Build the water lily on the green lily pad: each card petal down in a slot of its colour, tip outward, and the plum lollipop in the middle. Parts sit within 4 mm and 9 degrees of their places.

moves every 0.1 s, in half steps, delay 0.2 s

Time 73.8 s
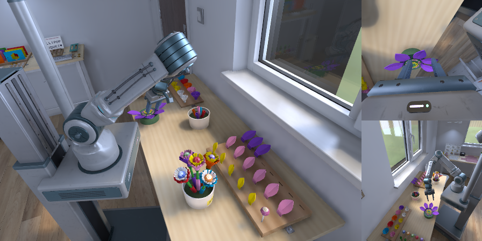C536 R452654488460590519431485429051e494556403

R627500436500574500500
R626500434499572498500
R628500433499572498500
R628500433499574498500
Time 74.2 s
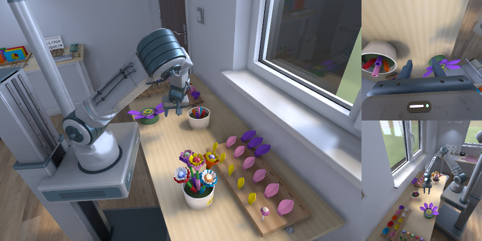C536 R481654473478590538403485481051e487548383

R630500433499574498500
R627500432499574498500
R629500431497574499500
R628500429497574499500
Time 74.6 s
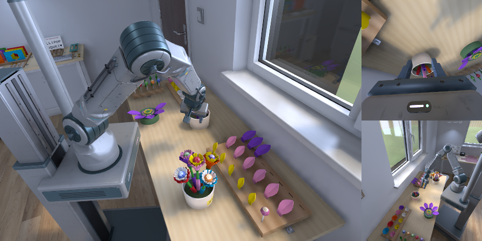C536 R505654461498590543405485526051e479542376

R628500427497572499500
R628500427497572499500
R627500425497574499500
R628506427499574498500
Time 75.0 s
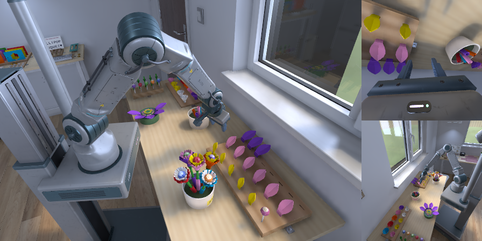C536 R531654446520591538431486571051e477538380

R626514430500572500500
R619526437498564501500
R603534451498552501500e548546551
R578538468497536499500e543548538
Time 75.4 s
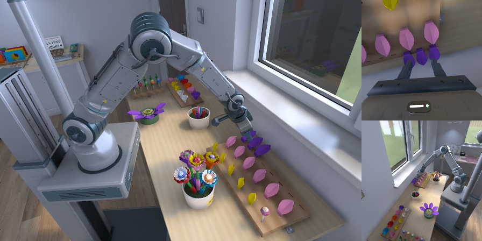C536 R561656429537591521482485597051e481540390

R549538483497522499500
R527534497
R512524503500502500500
R505516502
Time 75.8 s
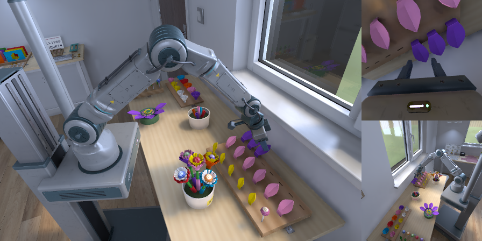C536 R576663423540591510506486599051e490549398

R503508501
hold
hold
hold
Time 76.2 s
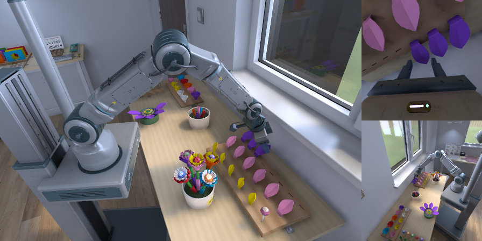C536 R577666423540591511506486599051e492552399

hold
R500504500
R500508500
R503514501
R508520503
R510522502
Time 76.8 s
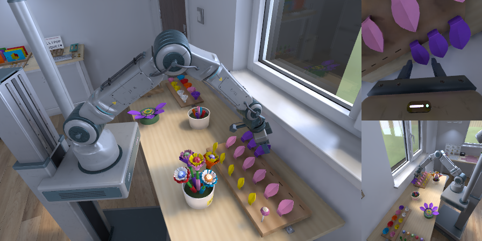C536 R577667423540591511505486599051e492553399

R509520500
R504512500
R503506501
hold
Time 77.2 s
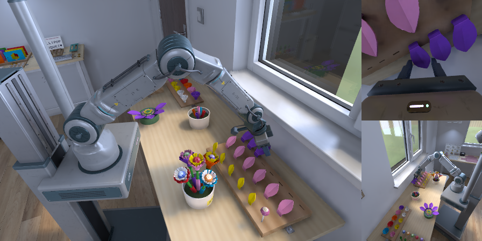C536 R579671424540591510506486599051e495556400

hold
R500500500
hold
R500500500498500501494
hold
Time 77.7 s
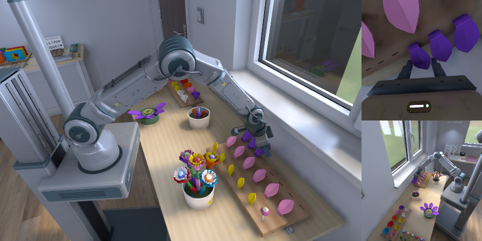C536 R579672424540591511506486599051e495557400

R501500502500500500500
hold
hold
R500498500
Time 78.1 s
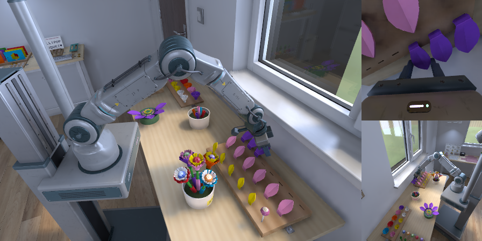C536 R579672424540591510506487599046e495557400

R500494500
R500484500
R497472499
R492456497
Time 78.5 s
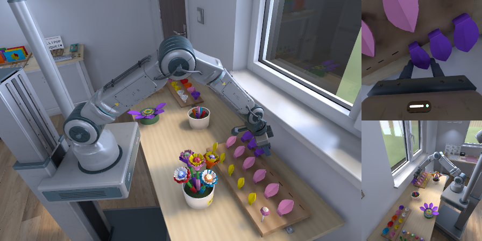C536 R579671424540591510506487599045e495557400

R492466497
R495484498
hold
hold
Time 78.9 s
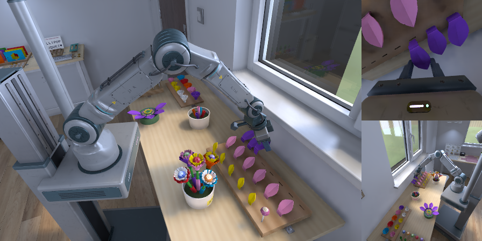C536 R578665424540591510505487599045e492552399

hold
hold
R500498500
R500490500
R495476504500498500500
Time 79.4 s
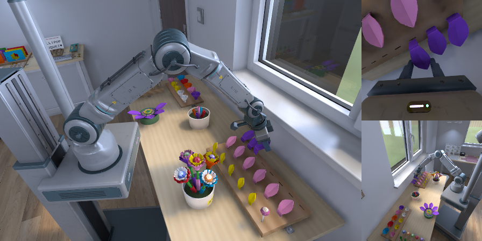C536 R578665424540591510506487599045e492552399

R487462510500494500500
R465446524500484500500
R439438540500474500500
R413442560500462500500
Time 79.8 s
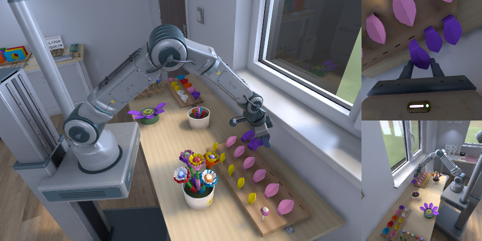C536 R576659425540591511503487599045e490549399

R392456573500454500500
R382476580500450500500
R378490581501448502500
R376498582501446502500
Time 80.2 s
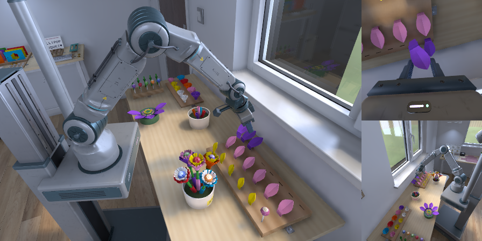C536 R557648438536591522475487596045e479537395

R376500582501446502500
R375502583500448500500
R376502582500448500500
R376502580498448501500
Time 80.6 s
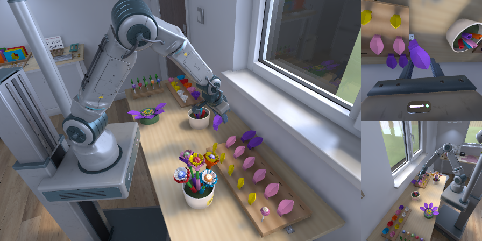C536 R532648454525591533441487580045e472532393

R376500580499448503500
R376500580501446502500
R377500578501446502500
R376500576500448500500
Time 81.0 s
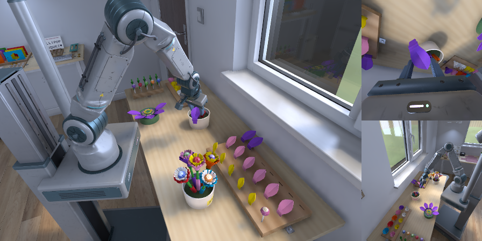C536 R509648469514591538419488557045e469529396

R375500578500448500500e510508537
R375500578501448502500
R378500575501448502500
R378500575500448500500
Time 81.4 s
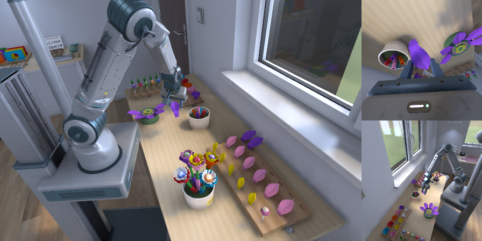C536 R480648487497592540402488518045e469529403

R376500576500448500500
R377502573500448500500
R377504573500448500500
R379512572500448500500
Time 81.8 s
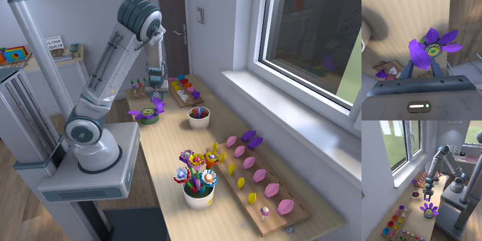C536 R457648500484592537402488486045e472533415

R382522571500450500500
R398536562500458500500
R417546549500466500500
R446548530501476502500
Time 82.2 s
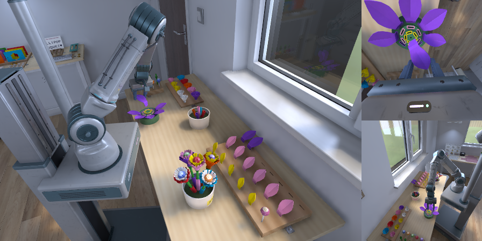C536 R429651517471592527416489448045e473541435

R471544515501486502500
R489534505
R496524502
R500512500
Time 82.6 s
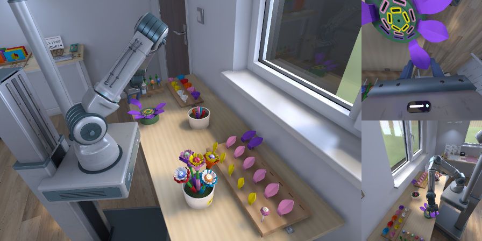C536 R419660523467592522424488436045e473551450

R502506499
hold
hold
hold
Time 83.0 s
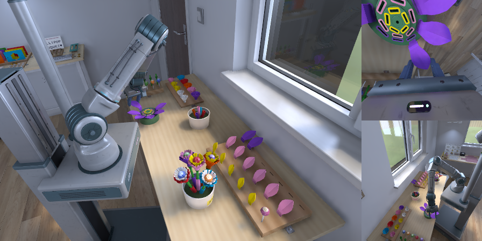C536 R419664523466592522424488436045e472552452

R500500500497500499500
R500502500495500498500
R503504501495500498500
R502504499496500500500
R504506498
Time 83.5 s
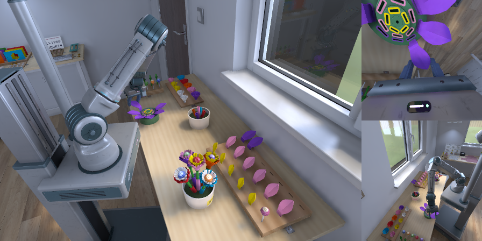C536 R419664523467592521424487436045e472552453

R504506498
R504508498
R501508497
R501508497501500502500
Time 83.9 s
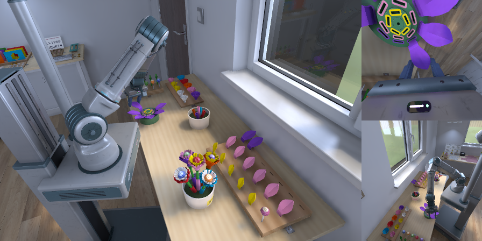C536 R419665523467593519424486436045e472554453

R504508498502500504500
R504508498503500507500
R502506499503500507500
R501506497502500506500
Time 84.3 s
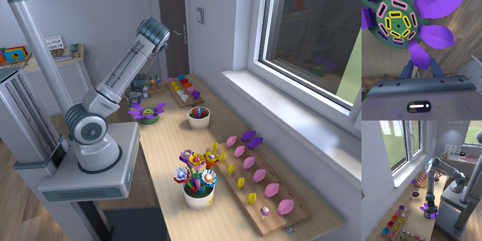C536 R420667523467592519424486436045e474555453

R501504497502500504500
hold
R500500500503500501500
hold
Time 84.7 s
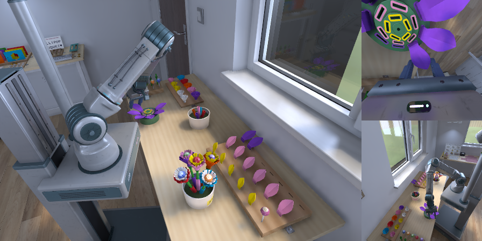C536 R420668522463590521425484436045e477558452

R500500500500500500500
hold
hold
R500500500500500500505
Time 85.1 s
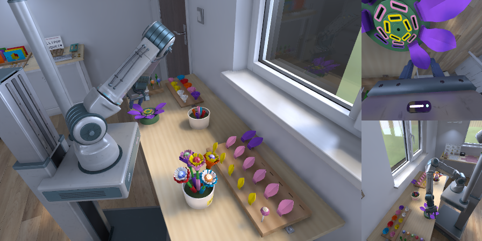C536 R420668522462590522425484435045e477558452

hold
hold
R500494500
R500486500
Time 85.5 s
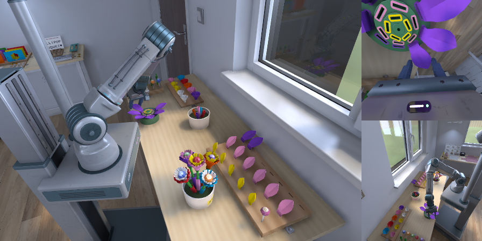C536 R420668523462590521425484436050e478558452

R502466499e507488482
R501444497
R505420496500502500500
R514410492500508500500
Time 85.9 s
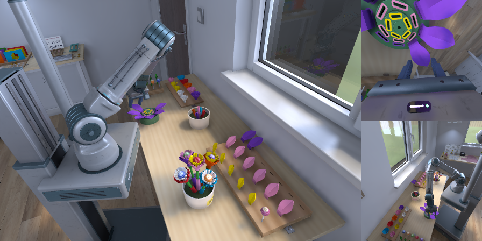C536 R420665523462590521425484436050e478557450

R542420477500520500500
R569440459500532500500
R597466443500544500500
R615486433500554500500
